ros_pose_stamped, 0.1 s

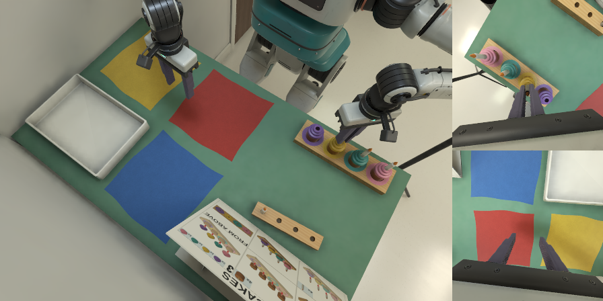R 476 -105 915, 0 0 -100, 0 -100 0, 64. L 292 341 878, 0 0 -100, 77 -64 0, 11. Base. Camera 749 289 1590, -28 -23 -93, -64 77 0
right_pose: {position: {x: 0.4762, y: -0.1048, z: 0.9151}, orientation: {x: 1.000, y: 0.000, z: 0.001, w: 0.002}}
right_gripper: {position: 0.0638}
left_pose: {position: {x: 0.2916, y: 0.3409, z: 0.8781}, orientation: {x: -0.906, y: -0.423, z: -0.001, w: 0.001}}
left_gripper: {position: 0.0109}
base: {forward: 0.0000, left: 0.0000, turn_left: 0.000}

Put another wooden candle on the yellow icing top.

right_pose: {position: {x: 0.4763, y: -0.1047, z: 0.9152}, orientation: {x: 1.000, y: 0.000, z: 0.001, w: 0.002}}
left_pose: {position: {x: 0.2917, y: 0.3409, z: 0.8731}, orientation: {x: -0.906, y: -0.423, z: -0.001, w: 0.000}}
left_gripper: {position: 0.0082}
base: {forward: -0.0001, left: 0.0000, turn_left: 0.000}
